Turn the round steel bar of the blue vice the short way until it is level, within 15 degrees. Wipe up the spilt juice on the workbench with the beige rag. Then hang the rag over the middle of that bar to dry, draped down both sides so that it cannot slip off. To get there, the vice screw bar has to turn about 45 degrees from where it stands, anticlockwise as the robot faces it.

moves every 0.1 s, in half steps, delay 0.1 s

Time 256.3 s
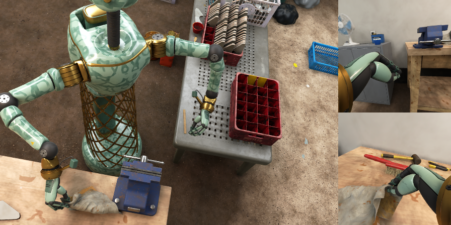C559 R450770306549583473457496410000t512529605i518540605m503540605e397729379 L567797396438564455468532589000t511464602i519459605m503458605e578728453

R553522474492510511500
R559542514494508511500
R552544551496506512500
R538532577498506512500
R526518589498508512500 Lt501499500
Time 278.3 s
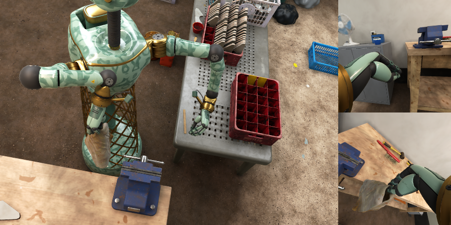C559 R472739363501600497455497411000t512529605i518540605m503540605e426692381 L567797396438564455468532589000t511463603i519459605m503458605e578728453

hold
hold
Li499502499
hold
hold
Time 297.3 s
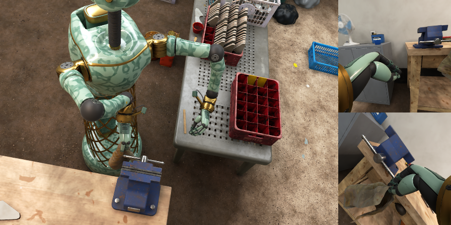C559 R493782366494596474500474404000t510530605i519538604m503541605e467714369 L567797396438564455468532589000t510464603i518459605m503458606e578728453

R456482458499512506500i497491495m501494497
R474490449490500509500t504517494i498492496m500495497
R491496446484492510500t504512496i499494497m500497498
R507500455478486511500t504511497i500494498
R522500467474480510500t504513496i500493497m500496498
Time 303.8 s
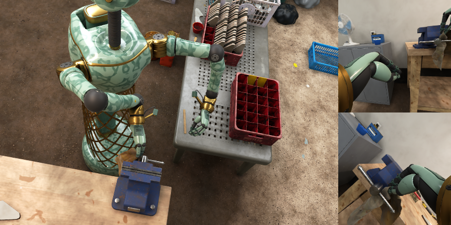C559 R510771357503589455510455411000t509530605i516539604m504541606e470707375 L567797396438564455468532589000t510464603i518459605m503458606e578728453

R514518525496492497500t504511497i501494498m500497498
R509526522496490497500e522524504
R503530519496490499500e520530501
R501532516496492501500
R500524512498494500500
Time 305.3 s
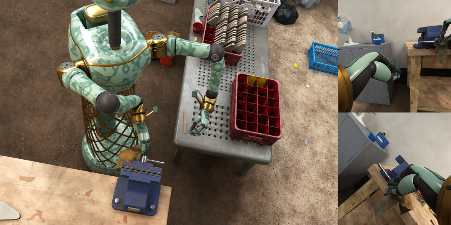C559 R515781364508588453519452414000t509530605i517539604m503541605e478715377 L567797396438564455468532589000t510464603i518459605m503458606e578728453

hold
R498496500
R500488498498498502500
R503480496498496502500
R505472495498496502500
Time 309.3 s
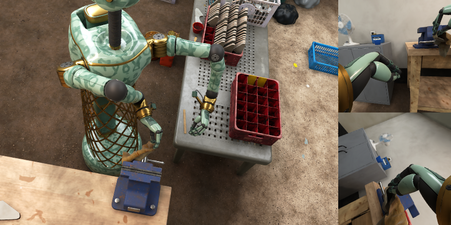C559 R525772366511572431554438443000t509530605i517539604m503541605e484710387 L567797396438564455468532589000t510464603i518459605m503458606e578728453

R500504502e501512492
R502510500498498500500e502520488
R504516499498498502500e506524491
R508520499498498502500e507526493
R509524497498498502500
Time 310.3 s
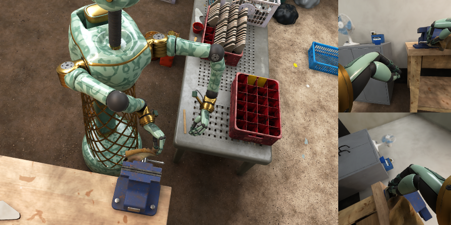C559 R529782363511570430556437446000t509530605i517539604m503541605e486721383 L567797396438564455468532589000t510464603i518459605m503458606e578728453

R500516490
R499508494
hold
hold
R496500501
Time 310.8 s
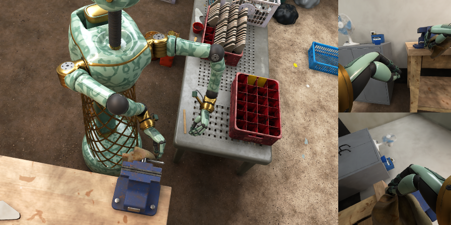C559 R530785361512571430556437446000t509530605i517539604m503541605e486724382 L567797396438564455468532589000t510464603i518459605m503458606e578728453

hold
hold
hold
hold
hold
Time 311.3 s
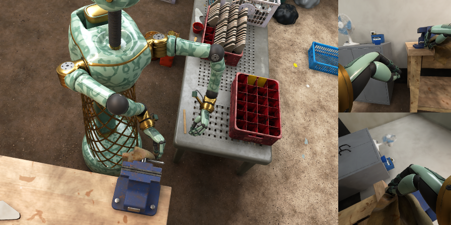C559 R529785361512571430556437446000t509530605i517539604m503541605e486724382 L567797396438564455468532589000t510464603i518459605m503458606e578728453

hold
hold
hold
hold
hold
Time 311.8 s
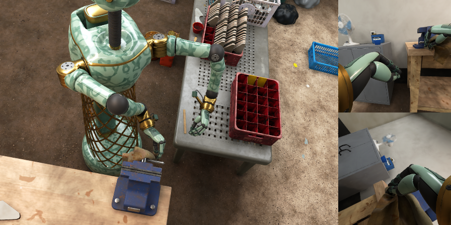C559 R529785361512571430556437446000t509530605i517539604m503541605e486724382 L567797396438564455468532589000t510464603i518459605m503458606e578728453

hold
hold
hold
hold
hold
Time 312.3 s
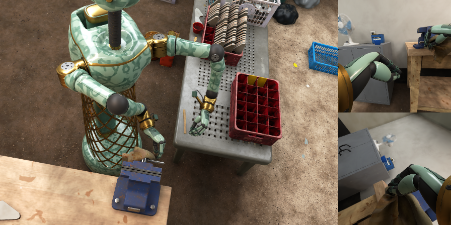C559 R529785361512571430556437446000t509530605i517539604m503541605e486724382 L567797396438564455468532589000t510464603i518459605m503458606e578728453

hold
hold
hold
hold
hold
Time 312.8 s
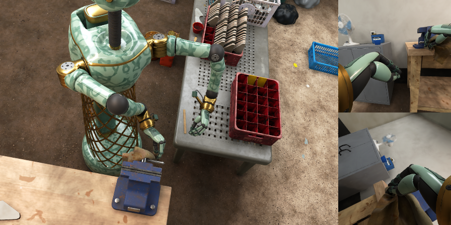C559 R529785361512571430556437446000t509530605i517539604m503541605e486724382 L567797396438564455468532589000t510464603i518459605m503458606e578728453

hold
hold
hold
hold
hold
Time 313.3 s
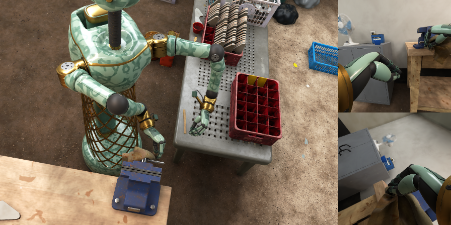C559 R529785361512571430556437446000t509530605i517539604m503541605e486724382 L567797396438564455468532589000t510464603i518459605m503458606e578728453

hold
hold
hold
hold
hold
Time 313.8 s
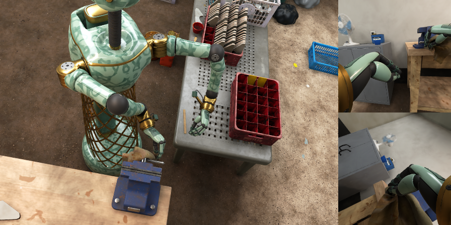C559 R529785361512571430556437446000t509530605i517539604m503541605e486724382 L567797396438564455468532589000t510464603i518459605m503458606e578728453

hold
hold
R496492501
R494484501
R492472501
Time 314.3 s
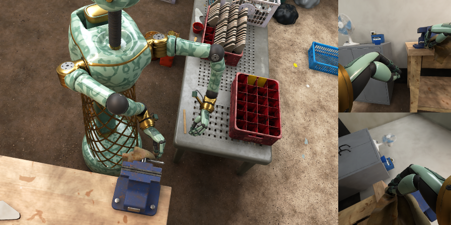C559 R529784361512571430556437446000t509530605i517539604m503541605e486723382 L567797396438564455468532589000t510464603i518459605m503458606e578728453

R490460500
R488456498
R487456496
R485456493
R482458489
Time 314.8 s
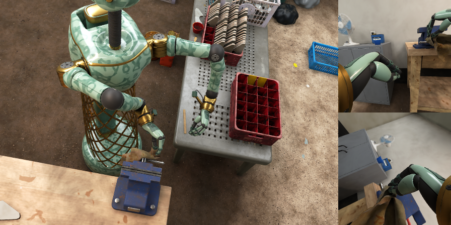C559 R527773360512571430556438446000t509530605i517539604m503541605e482714381 L567797396438564455468532589000t510464603i518459605m503458606e578728453

R480460485
R481460483500500502500
R481462483
R479462482
R479462482
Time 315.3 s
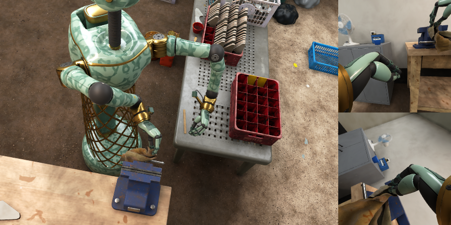C559 R522762356511571430557438446000t509530605i517539604m503541605e473704379 L567797396438564455468532589000t510464603i518459605m503458606e578728453

R479462482498498500500e461478490
R475468478
R472474473500500502500
R470482471500500502500
R472488471
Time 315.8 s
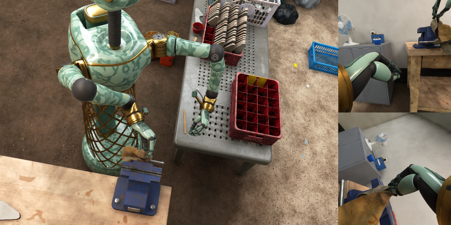C559 R516753349511571430558439447000t509530605i517539604m503541605e461697377 L567797396438564455468532589000t510464603i518459605m503458606e578728453

R478492476
R484496485500498502500
hold
R496498499
hold
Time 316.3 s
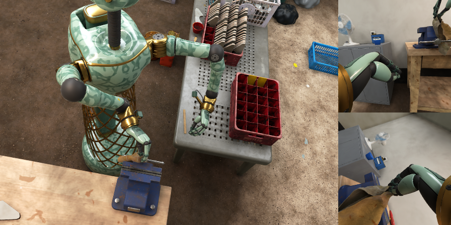C559 R512752345511571430560439447000t509530605i517539604m503541605e454696376 L567797396438564455468532589000t510464603i518459605m503458606e578728453

hold
hold
hold
hold
hold
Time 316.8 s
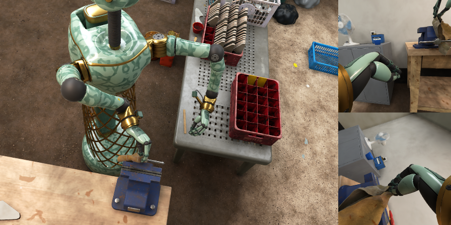C559 R512751345511571430559439447000t509530605i517539604m503541605e454696376 L567797396438564455468532589000t510464603i518459605m503458606e578728453

hold
hold
R499502506
R502506512
R505510521500502498500
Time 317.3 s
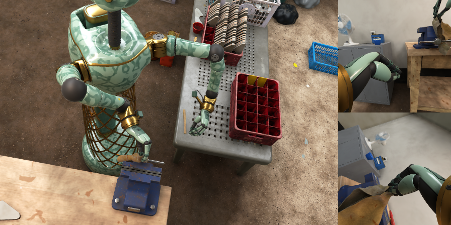C559 R513752345511571430559439447000t509530605i517539604m503541605e455696376 L567797396438564455468532589000t510464603i518459605m503458606e578728453

R505514529
R507518534
R507518534500500498500
R505522529500502498500
R504526525
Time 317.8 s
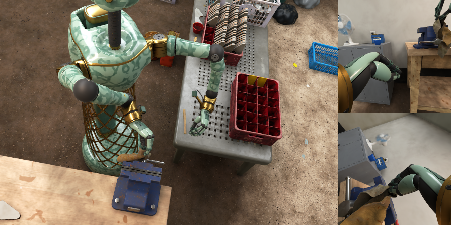C559 R515756353511571430558438447000t509530605i517539604m503541605e463698377 L567797396438564455468532589000t510464603i518459605m503458606e578728453

R503530521
R501532516
R500534514e533524507
R502536514e536520516
R504534515e534524514
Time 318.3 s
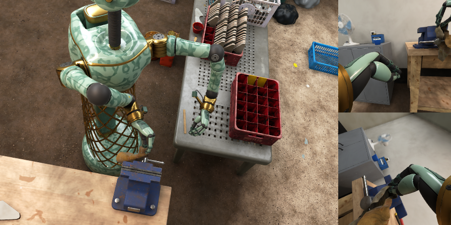C559 R517765358511571430557438447000t509530605i517539604m503541605e472704378 L567797396438564455468532589000t510464603i518459605m503458606e578728453

R508532513
R512530512
R514528512
R511522510
R505514505e507522495
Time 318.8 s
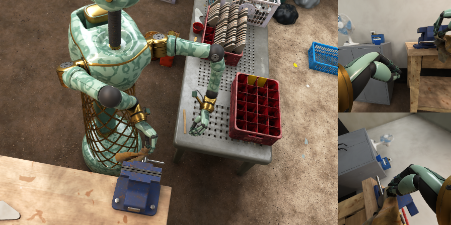C559 R521774361511571430557438447000t509530605i517539604m503541605e480711381 L567797396438564455468532589000t510464603i518459605m503458606e578728453

R502506502e499514492
hold
hold
hold
hold
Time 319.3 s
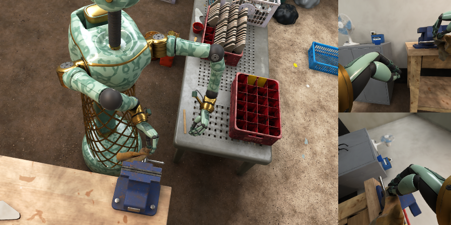C559 R521775362511571430558438446000t509530605i517539604m503541605e481714381 L567797396438564455468532589000t510464603i518459605m503458606e578728453

hold
hold
hold
hold
hold
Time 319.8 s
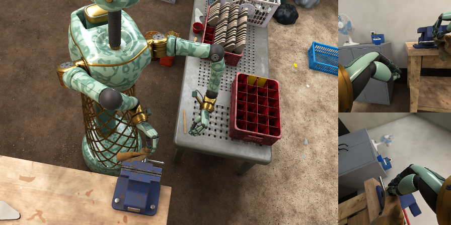C559 R522775362511571430558438447000t509530605i517539604m503541605e481714381 L567797396438564455468532589000t510464603i518459605m503458606e578728453

hold
hold
hold
hold
hold
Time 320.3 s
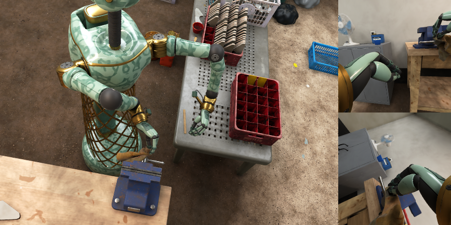C559 R522775362511571430558438447000t509530605i517539604m503541605e481714381 L567797396438564455468532589000t510464603i518459605m503458606e578728453

hold
R500502502
R504504503
R510506504
R513510504
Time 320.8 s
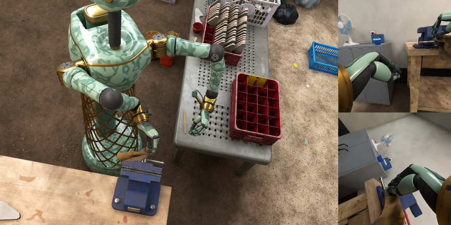C559 R523775362511571430557438446000t509530605i517539604m503541605e481714381 L567797396438564455468532589000t510464603i518459605m503458606e578728453

R514514502
R512518498500498498500
R511520498
R507518497
R505514497
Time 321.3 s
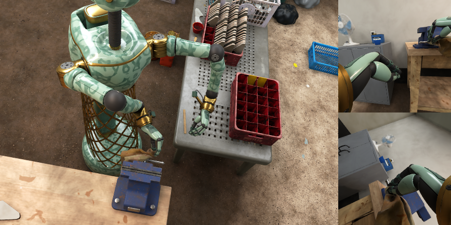C559 R527780361512571430557438447000t509530605i517539604m503541605e484718382 L567797396438564455468532589000t510464603i518459605m503458606e578728453

R502508498500500500500
hold
hold
R496500501
hold
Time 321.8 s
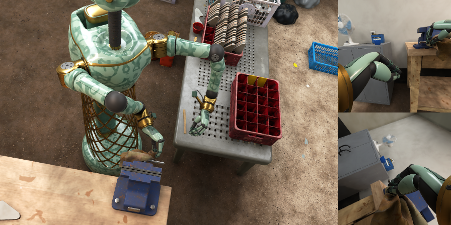C559 R528781361512571430558438447000t509530605i517539604m503541605e485720382 L567797396438564455468532589000t510464603i518459605m503458606e578728453

hold
hold
hold
hold
hold
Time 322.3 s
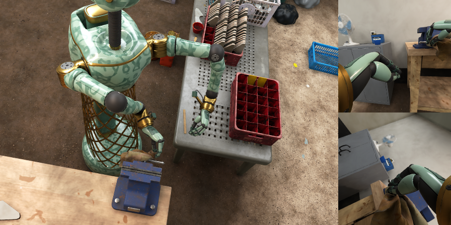C559 R528781361512571430558438447000t509530605i517539604m503541605e485720382 L567797396438564455468532589000t510464603i518459605m503458606e578728453

hold
hold
R496496501
R494490501
R489482502
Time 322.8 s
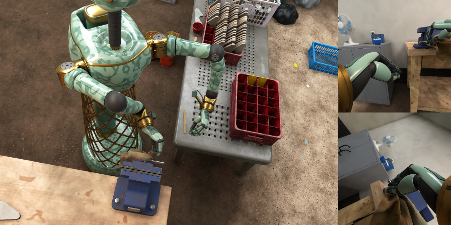C559 R528781361512571430558438447000t509530605i517539604m503541605e484720382 L567797396438564455468532589000t510464603i518459605m503458606e578728453

R485476504
R482476501
R478476498
R474478496
R474482496
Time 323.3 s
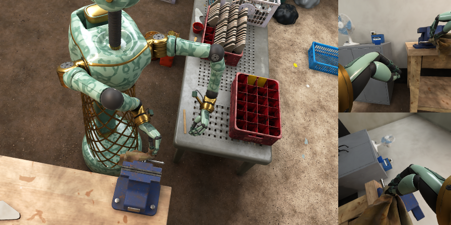C559 R524775361512571430558438447000t509530605i517539604m503541605e481714381 L567797396438564455468532589000t510464603i518459605m503458606e578728453

R474484496
R475484494
R481488495
R486492498500502502500
hold
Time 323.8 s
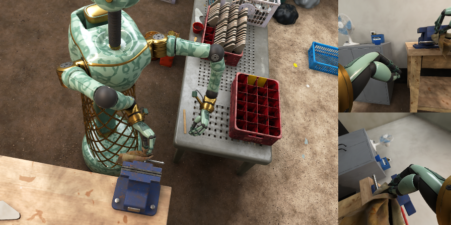C559 R518771360512571430558438447000t509530605i517539604m503541605e477709379 L567797396438564455468532589000t510464603i518459605m503458606e578728453

hold
hold
hold
R496500501
hold
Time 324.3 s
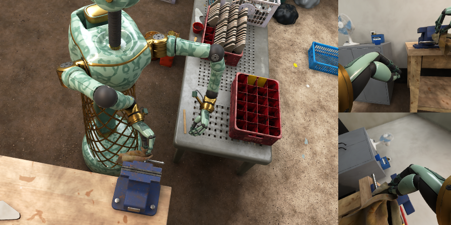C559 R518771359511571430558438446000t509530605i517539604m503541605e477709379 L567797396438564455468532589000t510464603i518459605m503458606e578728453

hold
hold
hold
hold
hold
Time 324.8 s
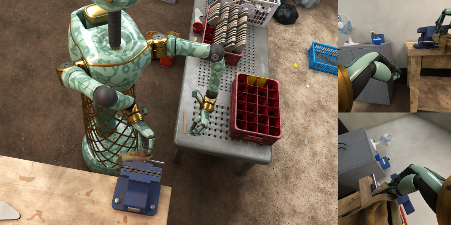C559 R518771360511571430558438446000t509530605i517539604m503541605e477709379 L567797396438564455468532589000t510464603i518459605m503458606e578728453

hold
hold
hold
hold
hold
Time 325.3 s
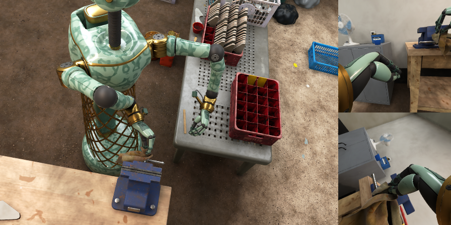C559 R518771360511571430558438446000t509530605i517539604m503541605e477709379 L567797396438564455468532589000t510464603i518459605m503458606e578728453

hold
R496494497
R497486495
R499474492
R498464488
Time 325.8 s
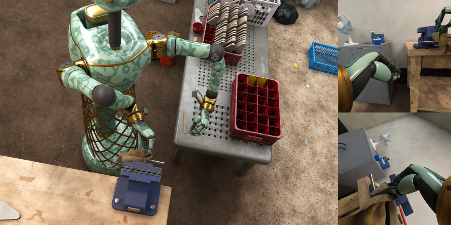C559 R518768359511571430558438446000t509530605i517539604m503541605e476708379 L567797396438564455468532589000t510464603i518459605m503458606e578728453

R498460486
R499460484498498498500
R499460482
R497462481
R489466478
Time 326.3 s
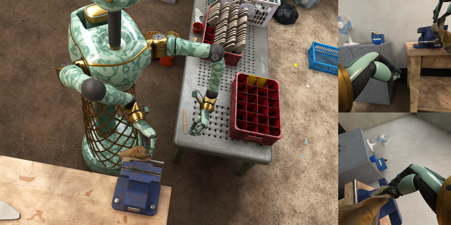C559 R518758354512571430558438447000t509530605i517539604m503541605e468700379 L567797396438564455468532589000t510464603i518459605m503458606e578728453

R482474473
R477482470500498502500
R474488471
R477492478
R486494486
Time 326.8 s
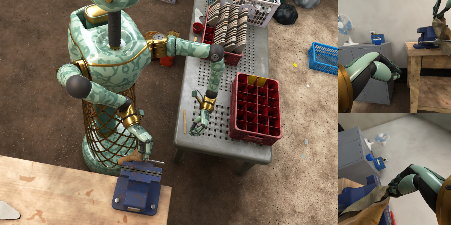C559 R513752346512571430559438447000t509530605i517539604m503541605e457695378 L567797396438564455468532589000t510464603i518459605m503458606e578728453

R493496495
hold
hold
hold
hold
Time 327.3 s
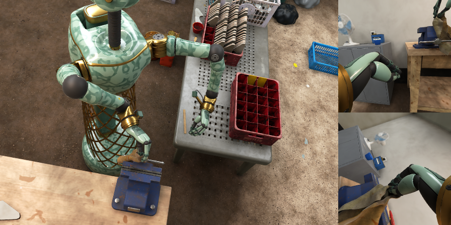C559 R513751345512571430559438448000t509530605i517539604m503541605e455695377 L567797396438564455468532589000t510464603i518459605m503458606e578728453

hold
R497504506
R500506512
R505510521
R508514528
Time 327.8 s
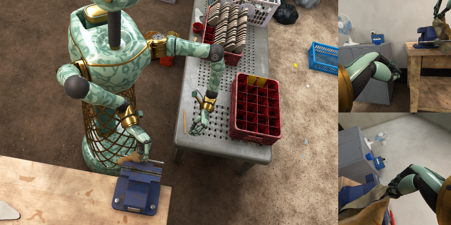C559 R513752347512571430559438448000t509530605i517539604m503541605e456695378 L567797396438564455468532589000t510464603i518459605m503458606e578728453

R507516530500502500500
R507516532
R505520529e531520499
R504524525
R501528520
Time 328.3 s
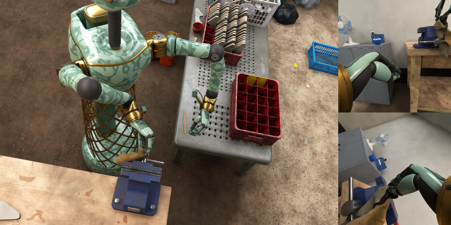C559 R516757354511571430558438447000t509530605i517539604m503541605e465698379 L567797396438564455468532589000t510464603i518459605m503458606e578728453

R501530516
R500532514
R500534514
R502532514
R506532515
